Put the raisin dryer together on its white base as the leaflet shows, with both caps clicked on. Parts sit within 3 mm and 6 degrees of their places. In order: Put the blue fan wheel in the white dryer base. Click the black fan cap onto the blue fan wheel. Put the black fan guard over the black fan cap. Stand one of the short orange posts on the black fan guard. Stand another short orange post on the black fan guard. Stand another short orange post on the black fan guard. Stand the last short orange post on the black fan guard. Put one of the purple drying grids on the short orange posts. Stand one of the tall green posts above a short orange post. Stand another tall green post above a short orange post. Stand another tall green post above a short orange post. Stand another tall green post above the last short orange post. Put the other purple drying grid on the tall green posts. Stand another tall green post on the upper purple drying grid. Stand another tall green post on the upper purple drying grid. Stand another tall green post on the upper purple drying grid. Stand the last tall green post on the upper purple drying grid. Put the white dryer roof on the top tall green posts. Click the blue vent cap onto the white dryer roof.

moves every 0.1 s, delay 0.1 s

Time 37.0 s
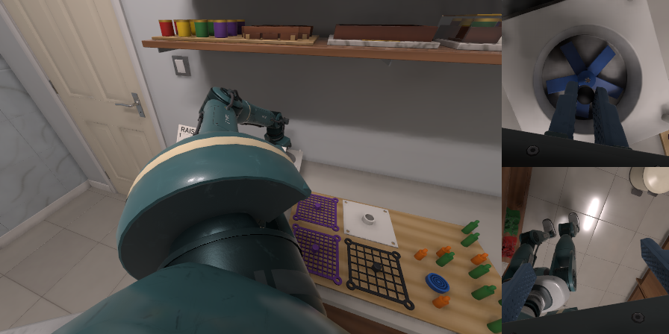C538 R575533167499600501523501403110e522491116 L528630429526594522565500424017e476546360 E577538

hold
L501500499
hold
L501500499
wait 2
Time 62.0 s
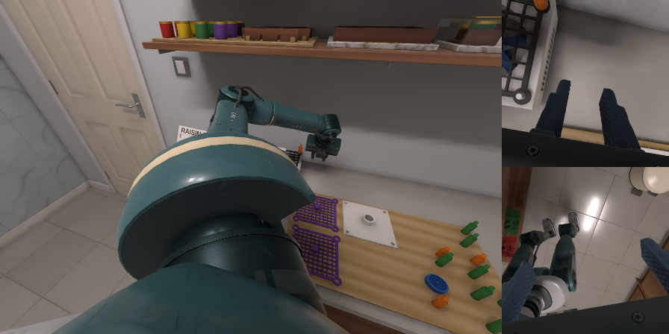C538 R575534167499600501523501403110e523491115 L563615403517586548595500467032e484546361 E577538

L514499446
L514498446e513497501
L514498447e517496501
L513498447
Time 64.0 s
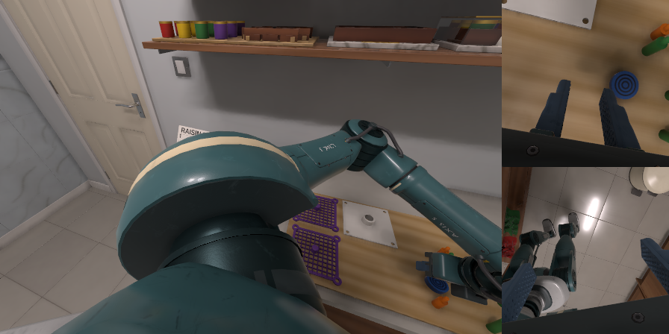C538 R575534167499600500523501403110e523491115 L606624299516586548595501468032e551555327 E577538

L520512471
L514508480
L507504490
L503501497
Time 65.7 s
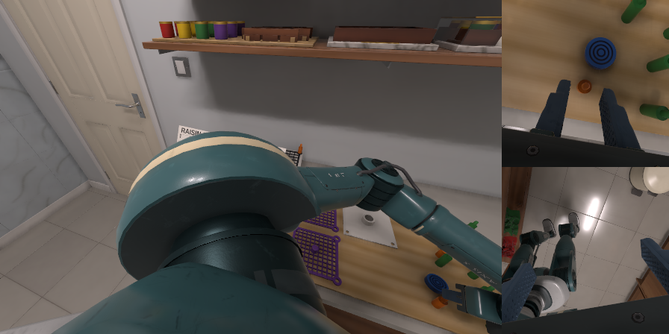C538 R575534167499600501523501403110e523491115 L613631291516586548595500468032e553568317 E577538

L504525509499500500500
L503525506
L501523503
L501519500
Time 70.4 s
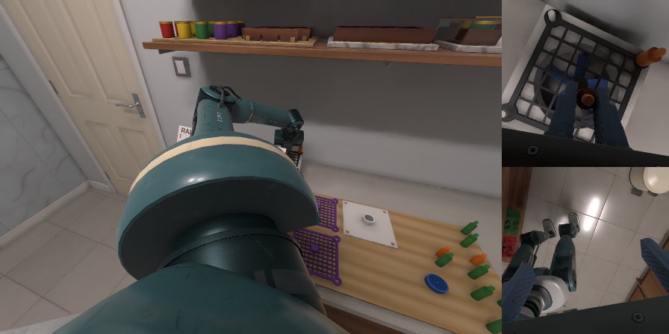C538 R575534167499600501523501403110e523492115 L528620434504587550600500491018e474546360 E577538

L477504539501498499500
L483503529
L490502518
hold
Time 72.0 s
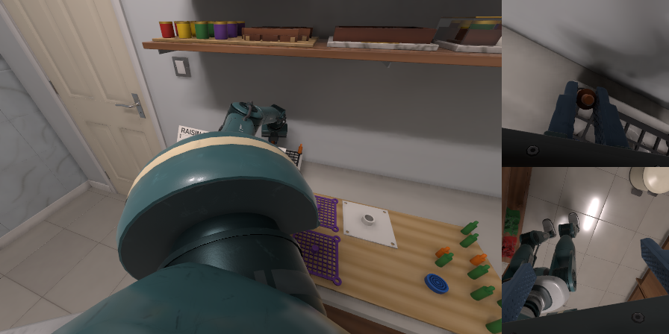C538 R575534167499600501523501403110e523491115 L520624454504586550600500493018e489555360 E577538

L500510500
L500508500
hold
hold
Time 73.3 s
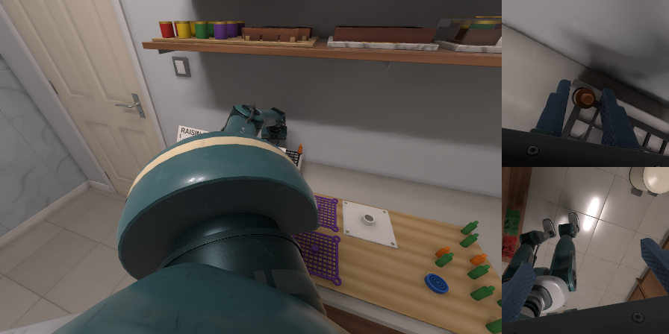C538 R575534167499600501523501403110e523491115 L520624454504586550600500493032e487554360 E577538

L515468483499502500500
L526482470499504500500
L536496460500505500500
L539503457500505500500
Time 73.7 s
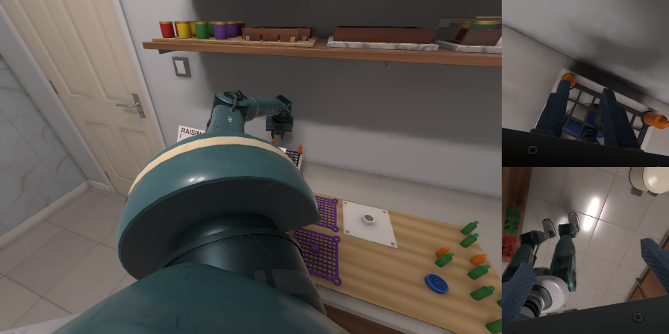C538 R575534167499600501523501403110e523491115 L526613447505587550600500490032e480548361 E577538

L539505456500505500500
L538506456499505500500
L539506456499505500500
L539506456500505500500
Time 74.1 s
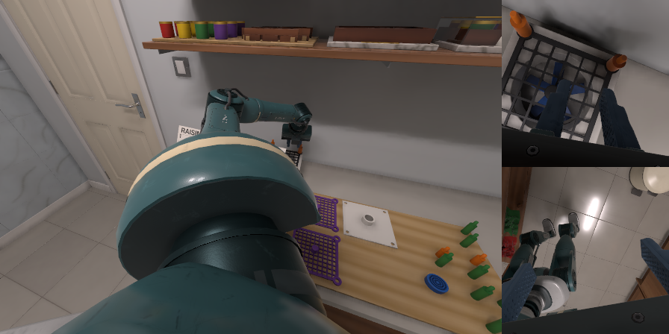C538 R575534167499600501523501403110e523491115 L542615429509586550599500483032e478547360 E577538

L539506456500505500500
L539506456499505500500
L539505456499505500500
L539505456500505500500e525506500
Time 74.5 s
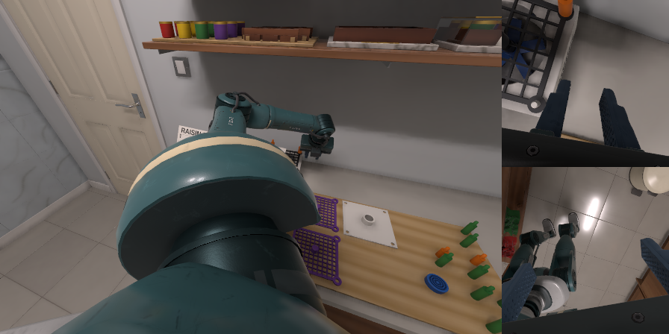C538 R575534167499600501523501403110e523491115 L561618409513587548597500475032e486551361 E577538

L539505456500505500500
L538505457500505500500
L538506456500505501500
L539506456500505500500
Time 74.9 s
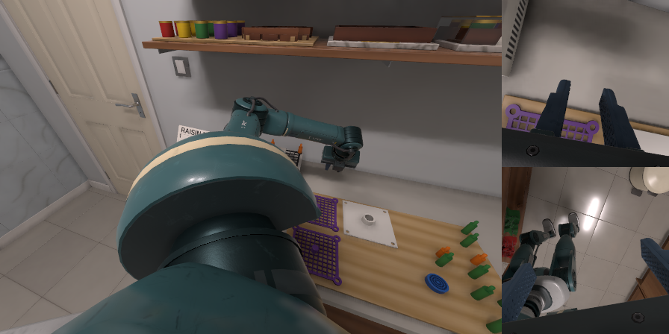C538 R575533167499600501523501403110e523491115 L577619391516586548595500468032e498554360 E577538

L539505456499505500500
L538505456500505500500
L539505456500505500500
L539505456500505500500
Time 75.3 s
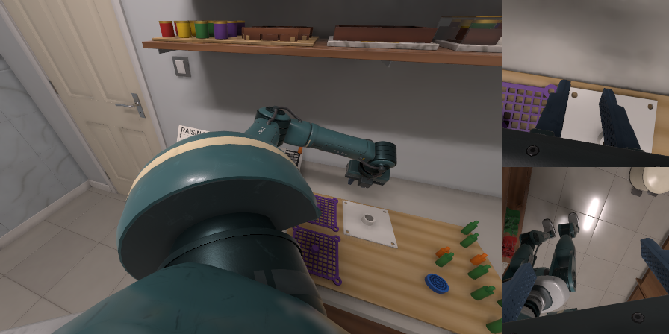C538 R575533167499600501523501403110e523491115 L593622372519587546592500462032e513558355 E577538

L539505456500505500500
L539505456500505500500
L538505456500505500500e539506475
L538505456500505500500e538504472
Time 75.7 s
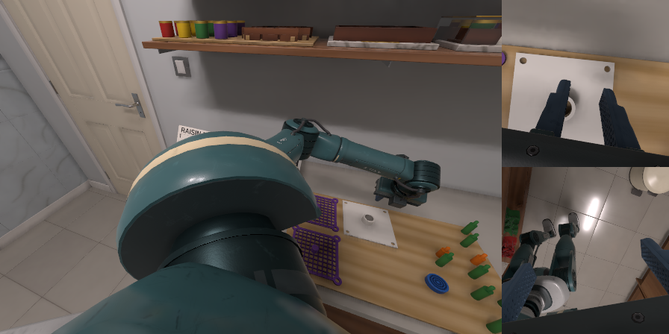C538 R575533167499600501523501403110e523491115 L610624354522587545589500455032e529562346 E577538

L538506456500505500500e536505469
L538506456500505500500e536506465
L537505457500505499500
L536504458500505499500
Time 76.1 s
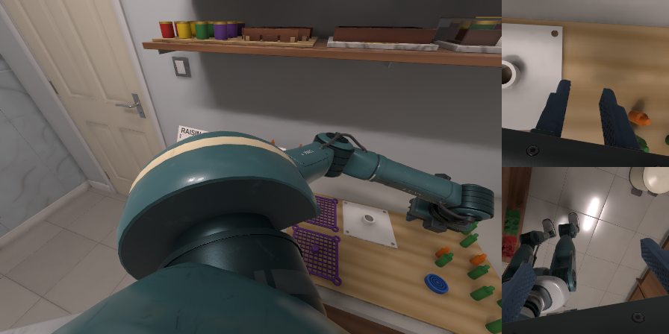C538 R575534167499600501523501403110e523491115 L624626339524587543587501450032e540564336 E577538

L531504465500504500500
L523503474500503500500
L514501484
L506500493
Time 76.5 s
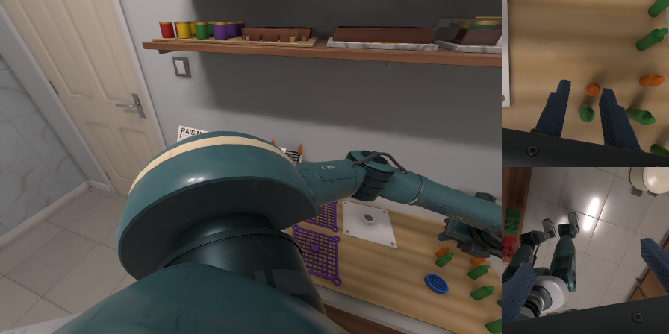C538 R575534167499600501523501403110e522491115 L637628324527587542584501445032e552565321 E577538

hold
hold
L502507503
L504515506500501500500
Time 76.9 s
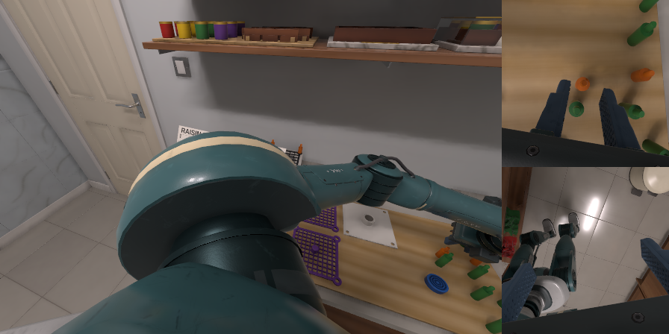C538 R575534167499600501523501403110e523491115 L639628322527587542583500445032e553565319 E577538

L504522509
L504525509
L503525506
L502523503
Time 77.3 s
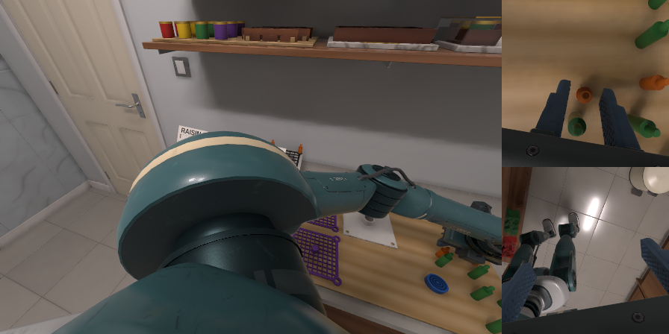C538 R575534167499600501523501403110e523491115 L641639326527587541583501444032e554570313 E577538

L501518501
L500513500
L499507500
hold
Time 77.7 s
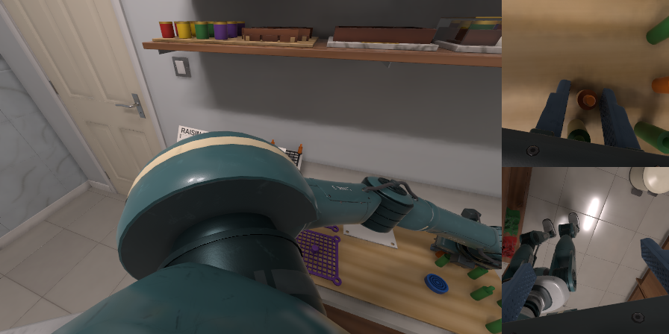C538 R575534167499600501523501403110e523492115 L641644326527587542583501444032e555572309 E577538

L501500500
hold
hold
L500500500500500499468
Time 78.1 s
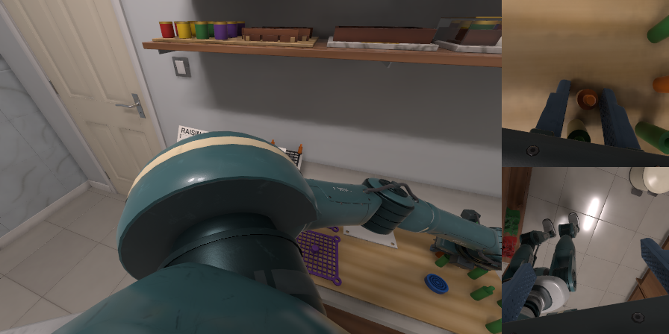C538 R575534167499600501523501403110e523492115 L641645326528587542583500444032e555572309 E577538

hold
L499500500500500500500
hold
L500498500
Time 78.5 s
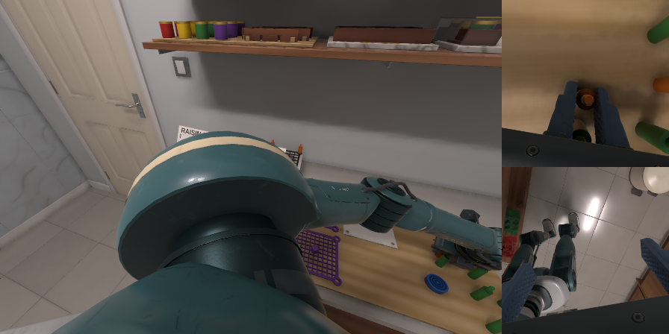C538 R575534167499600501523501403110e523492115 L641645326528587542583500444018e555572310 E577538

L500490501
L497483504500498500500
L486484513500492500500
L475490523500486500500
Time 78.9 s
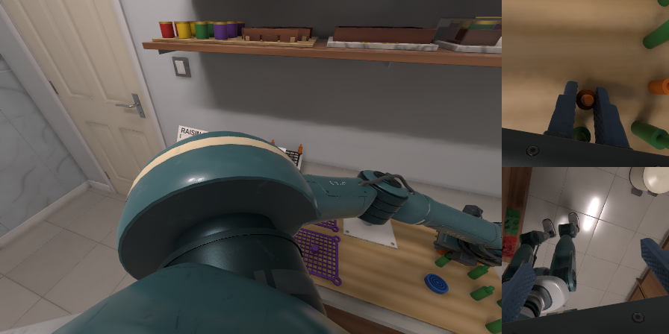C538 R575534167499600501523501403110e523492115 L640640327527586542584500446018e554571313 E577538

L468493530500483501500
L466494532499482501500
L465494532499481501500
L464494532500480500500
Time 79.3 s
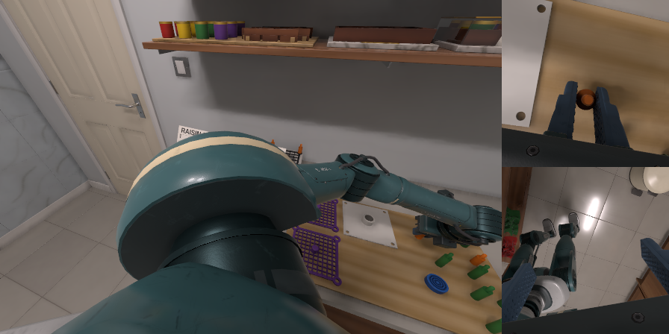C538 R575534167499600501523501403110e523492115 L626637339516587547595500468018e547569325 E577538

L464494532500480500500
L465494532500481501500
L466494531500481501500
L465494530500481501500
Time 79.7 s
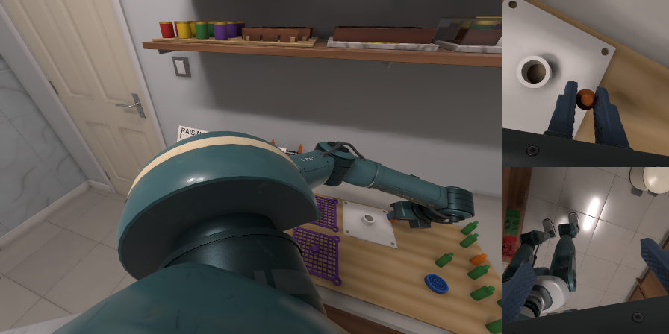C538 R575534167499600501523501403110e523492115 L610634354501587550600500499018e537568338 E577538

L465494530500481500500
L465493531500481500500
L465493531500481501500
L465494531500481501500
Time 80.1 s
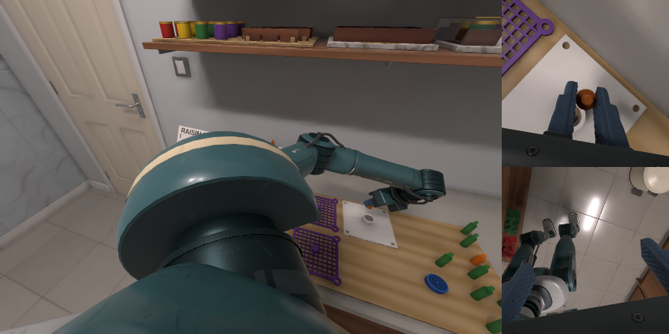C538 R575534167499600501523501403110e523492115 L595631366487587548597500526018e529566345 E577538

L466494530500481500500
L465494530500480500500
L465493529500481501500
L465493530500481501500
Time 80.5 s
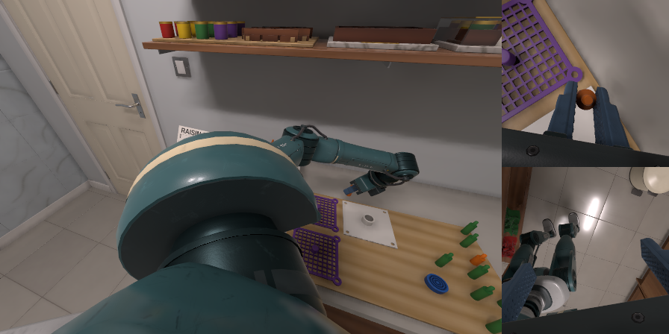C538 R575534167499600501523501403110e523492115 L582629377476587543587500549018e523565349 E577538

L466493529500481500500
L466493530500481500500
L466494530500481500500
L466494529500481500500
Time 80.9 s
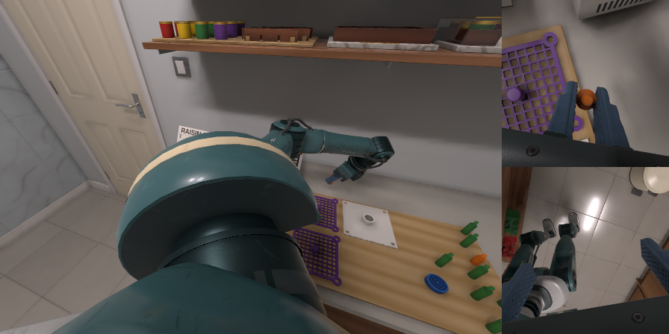C538 R575534167499600501523501403110e523492115 L566625391464587534568500573018e515562354 E577538

L466494529500481501500
L466493529500481501500
L469493527500482500500
L472494524501484500500
